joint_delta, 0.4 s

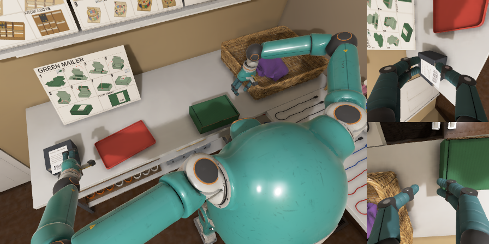R joints 97 65 -94 104 96 -70 -34, 458 -217 132, 0 0 -100, -2 100 0, 35, tips 0 -27 146, 12 26 147, -12 26 147. L joints 104 128 -137 110 -60 0 152, 363 606 144, 77 6 -63, -63 -4 -78, 30, tips 0 24 146, 12 -23 147, -12 -23 146. Torso joints 479. Base. Camera -119 346 936, 52 -22 -83, -37 -93 2

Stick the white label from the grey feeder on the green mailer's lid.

R499499500500500500500499t500500500i500500500m500500500 L633560419457489568445499t500499500i500501500m500500500 B500500500
